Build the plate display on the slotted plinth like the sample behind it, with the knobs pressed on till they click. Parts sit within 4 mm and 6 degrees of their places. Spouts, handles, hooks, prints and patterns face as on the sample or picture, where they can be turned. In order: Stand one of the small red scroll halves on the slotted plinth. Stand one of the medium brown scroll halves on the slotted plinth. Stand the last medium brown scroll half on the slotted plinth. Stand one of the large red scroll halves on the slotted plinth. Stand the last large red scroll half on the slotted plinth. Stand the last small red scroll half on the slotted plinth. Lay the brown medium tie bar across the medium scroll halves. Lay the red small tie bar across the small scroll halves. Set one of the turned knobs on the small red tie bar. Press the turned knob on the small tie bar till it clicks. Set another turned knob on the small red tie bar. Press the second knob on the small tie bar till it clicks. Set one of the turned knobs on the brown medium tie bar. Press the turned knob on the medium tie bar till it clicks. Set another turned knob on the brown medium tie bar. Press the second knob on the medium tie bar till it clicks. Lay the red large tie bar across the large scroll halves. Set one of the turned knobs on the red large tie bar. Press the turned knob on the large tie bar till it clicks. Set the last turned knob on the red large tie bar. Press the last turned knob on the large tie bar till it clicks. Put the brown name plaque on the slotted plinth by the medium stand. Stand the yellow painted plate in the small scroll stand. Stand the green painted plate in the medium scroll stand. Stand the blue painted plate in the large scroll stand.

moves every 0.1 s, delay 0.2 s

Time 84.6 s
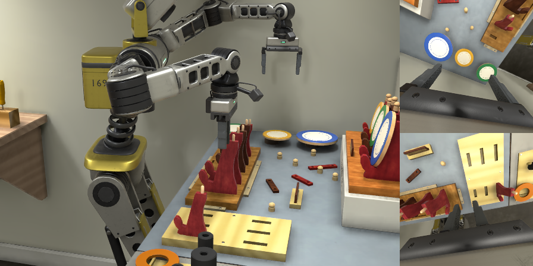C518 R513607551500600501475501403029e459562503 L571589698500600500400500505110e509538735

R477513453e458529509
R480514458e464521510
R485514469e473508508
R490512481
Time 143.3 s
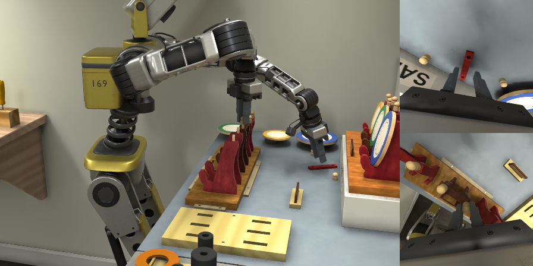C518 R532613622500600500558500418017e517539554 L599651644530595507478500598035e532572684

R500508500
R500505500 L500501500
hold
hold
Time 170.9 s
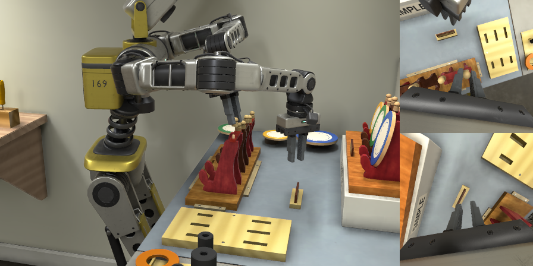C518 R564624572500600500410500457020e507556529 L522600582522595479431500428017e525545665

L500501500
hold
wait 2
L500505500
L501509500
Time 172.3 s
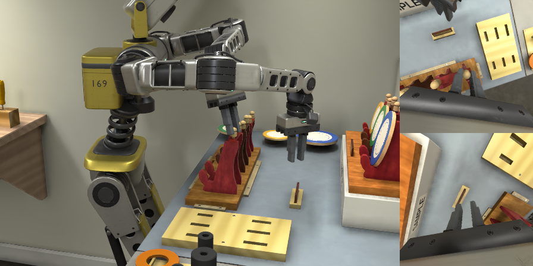C518 R564624572500600500410500457020e507556529 L522608581522595478430500429017e525549663

hold
L500503500501500501512
hold
L500503500500500500500
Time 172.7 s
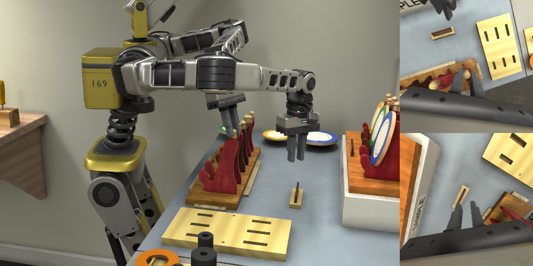C518 R564624572500600500410500457020e507556529 L522609581523595478430500429017e526549663

hold
L499495501
L498488502
L497484503501500501500
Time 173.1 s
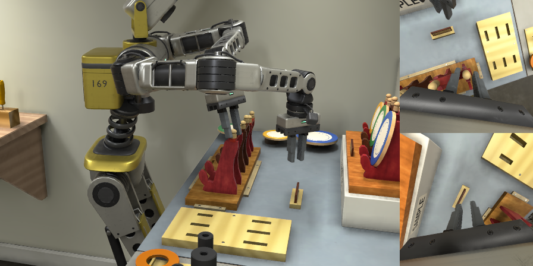C518 R564624572500600500410500457020e507556529 L522609581522595478430500429029e526550663

L497485503502500502500
L499490501505500505500
L501496499508500508500
L501499498510500510500
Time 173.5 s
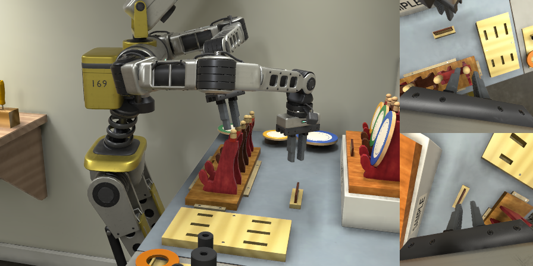C518 R564624572500600500410500457020e507556529 L521603582520596480430500429029e525547664

L501500498510500510500
L501500499507500507500
L501500500503500503500
hold
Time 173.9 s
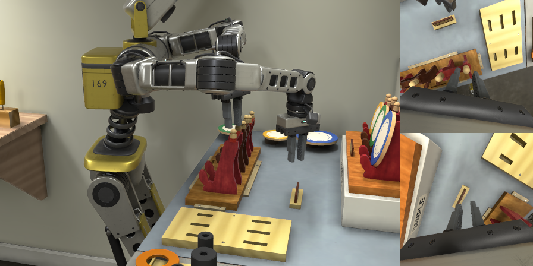C518 R564624572500600500410500457020e507556529 L521603582506600494430500429029e523549658

L500500500
L500501500500500500472
hold
L500500500
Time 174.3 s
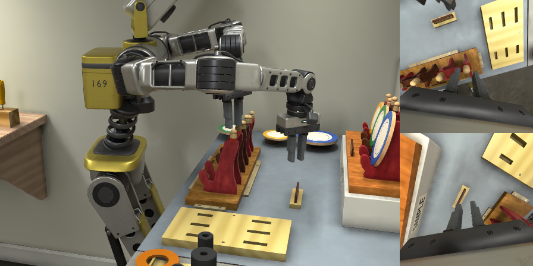C518 R564624572500600500410500457020e507556529 L521603582505600495430500429023e523549656

hold
L500502500
L500507500
L500511500
L499514501501500500500
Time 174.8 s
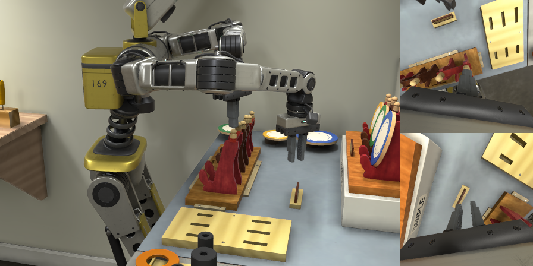C518 R564624572500600500410500457020e507556529 L521603582505600495430500429000e523549656

L499517502
L499520501502501501500
L499521501
hold
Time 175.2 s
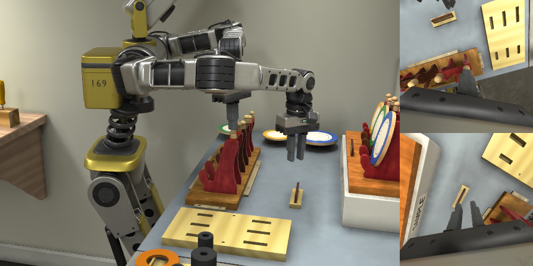C518 R564623572500600500410500457020e507555529 L521605582506600495430500428000e523550656

hold
L500512501502500501500
L500504500501500501500
L500496499
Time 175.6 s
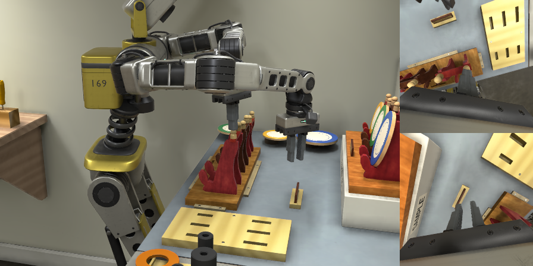C518 R564624572500600500410500457020e507556529 L521605582505600495430500429000e523550656

L502490501500500500529
L507488508502498500500
L514493517505495501500
L525501529509492502500
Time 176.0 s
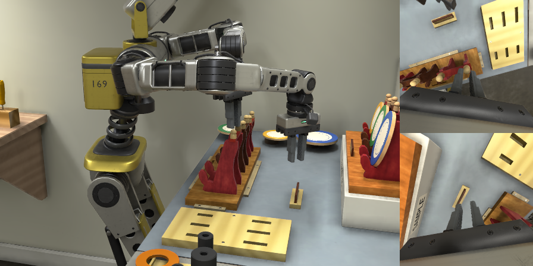C518 R564624572500600500410500457020e507556529 L522602582505600495430500429029e523549656

R500502501500499500540 L533506538512489502500
R500508504500496498540 L536509543514488501500
R501513507499492497540 L535512543514488500500
R501515507498488496540 L534514544514488500500
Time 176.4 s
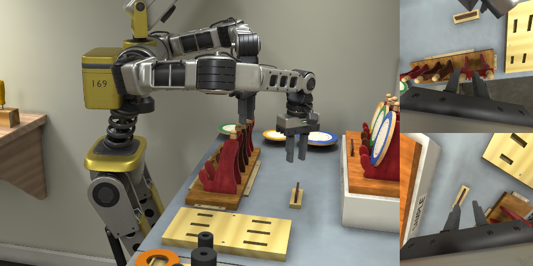C518 R564624572500600500410500456044e507556529 L533603596502599510440509420029e525549661

R501513507498485494535 L533515545514488499500
R500512507497483494500 L529518545515489499500
R501511506497483494500 L526520545515489498500
R501511506497484494500 L523522546514489497500e505508510
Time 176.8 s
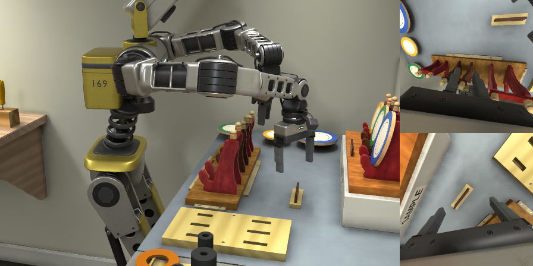C518 R564630575508600498420505440104e508558529 L548609615499595531455527415029e527551666

R501511506496484494500 L521524547514489497500e504508511
R500511506495484494500 L519525547514490497500
R500511506495484494500 L518525547515490496500
R501511506495484495500 L518524547515490495500
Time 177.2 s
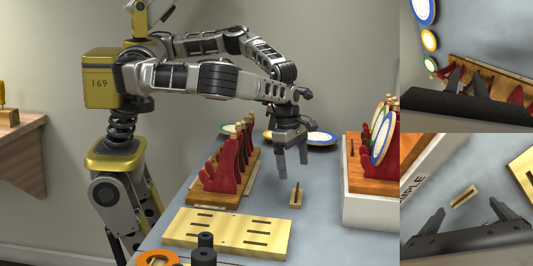C518 R565635578517598495438507422104e508559529 L557619635495586550470547417029e529555671

R501511506495484495500 L518523547515491495500
R501512506494484495500 L517523547514491495500
R502513506494485495500 L516523547514491494500
R503514504495489496500 L516523548515492494500
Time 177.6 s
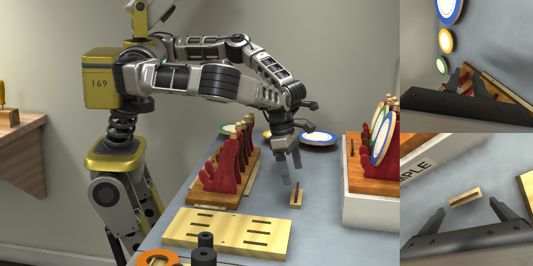C518 R565640580527596493460505409104e509561530 L565629656491574567485566426029e531562674

R503513502497492497500e504502505 L516523548515493494500
R503511500 L514523545513494494500
R502506500 L512521541511495494500
R501503500500500500500 L508516531508497496500
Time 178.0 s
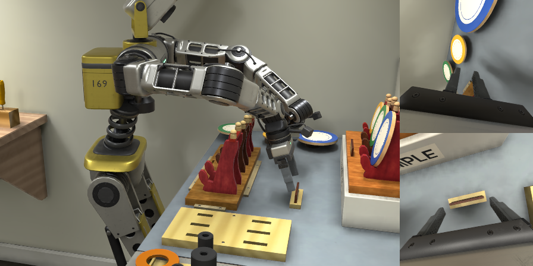C518 R566645582533594492475500403104e511562532 L571639677488558580500581441029e531572676

L504510521505499497500
L502506512
L500504507
L500502503500500500500
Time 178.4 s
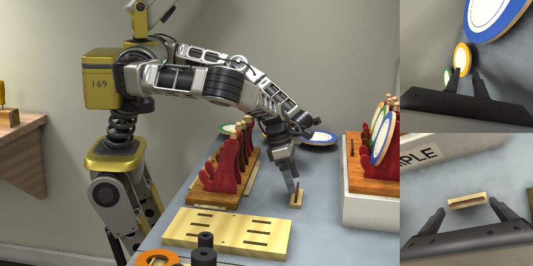C518 R566646582533594492475500403104e512563533 L574645689487550586507587450029e530581677

hold
hold
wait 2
R503506499
R505513498
